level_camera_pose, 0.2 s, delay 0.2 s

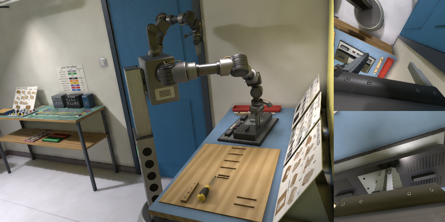R 484 666 1621, -1 100 0, -61 0 -80, 15. L 211 229 2117, 0 100 0, 24 0 97, 110. Base. Camera 738, -4 30 95, 99 15 0
R621667655499600500439500420015 L553557779500600500524500597110 B500500500

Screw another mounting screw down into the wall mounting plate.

R621667655499600499533500406015
